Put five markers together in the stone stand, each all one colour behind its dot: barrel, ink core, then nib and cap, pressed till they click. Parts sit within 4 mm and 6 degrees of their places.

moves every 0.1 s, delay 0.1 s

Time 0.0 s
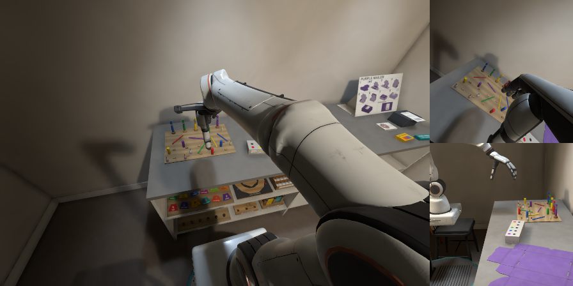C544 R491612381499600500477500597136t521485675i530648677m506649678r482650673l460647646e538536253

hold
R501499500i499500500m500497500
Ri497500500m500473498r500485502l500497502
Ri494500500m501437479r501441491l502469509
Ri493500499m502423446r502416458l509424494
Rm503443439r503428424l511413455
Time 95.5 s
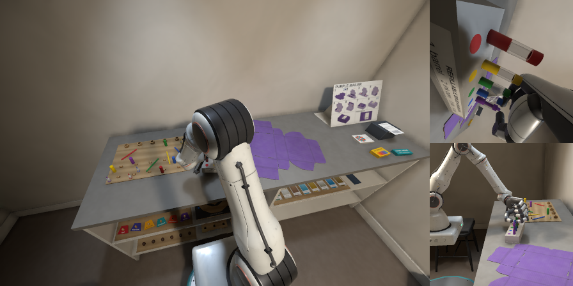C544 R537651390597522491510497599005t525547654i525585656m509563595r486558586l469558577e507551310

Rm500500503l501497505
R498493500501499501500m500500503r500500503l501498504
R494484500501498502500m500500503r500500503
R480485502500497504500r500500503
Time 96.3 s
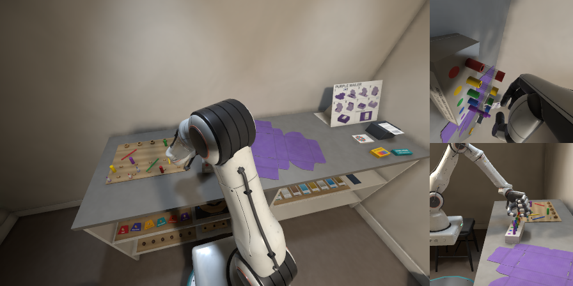C544 R523647393595530496505499600006t525546654i525587656m509562605r486557593l469555584e505549305

R450502509492497513500
R450502510491497514500
R450502510490497515500
R451502510489496515500
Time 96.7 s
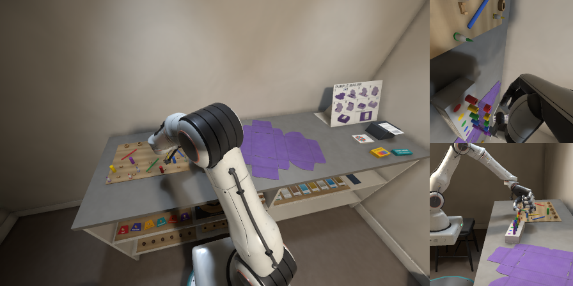C544 R500649397589545495500512599006t525546654i525587656m509562606r486557594l470555584e500551306

R452501510489495516500
R453502510490495517500
R455502509491494517500
R455502509491493517500
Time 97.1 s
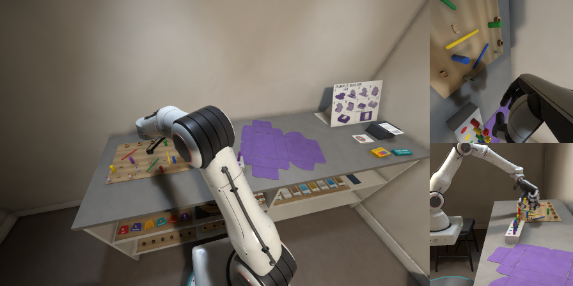C544 R478651401579561491489527596006t525546654i525587656m509562606r486557594l470555584e497554308

R456502509491493516500
R455502510492492517500
R456503509492491517500
R457502509493491517500
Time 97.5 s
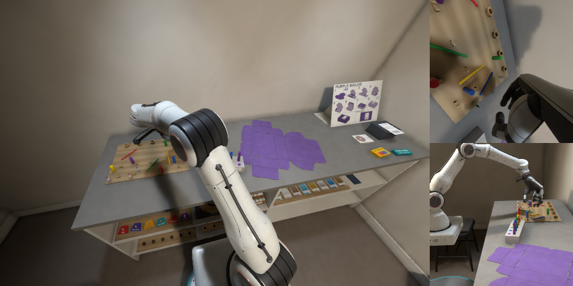C544 R457653405564576490472535589006t525546654i525587656m509562606r486557594l470555584e495557311

R456502509494491517500
R454503510495490517500
R454504510496490517500
R454504510497490517500
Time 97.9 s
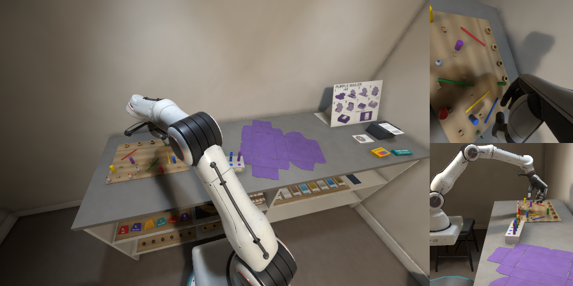C544 R436655409548587490451535580006t525546654i525587656m509562606r486557594l470555584e492562316

R453503509498490517500
R452504509499491516500
R452505510500491516500
R452505510501491516500
